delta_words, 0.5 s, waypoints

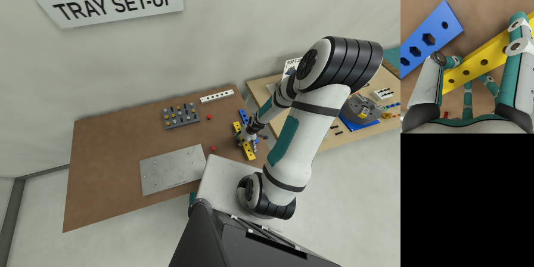R 290 838 329, 0 100 0, -96 0 -28, 42, tips 0 -29 146, 101 -33 138, 16 25 146, -16 25 146, -101 -33 138. Base. Head 18 66. Camera 876, 0 91 41, 100 0 0

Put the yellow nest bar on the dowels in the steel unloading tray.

R left 90 up 40 near 20 cw 19 close 15t500524486i490503506m491479489r510480490l510503506 B501499500
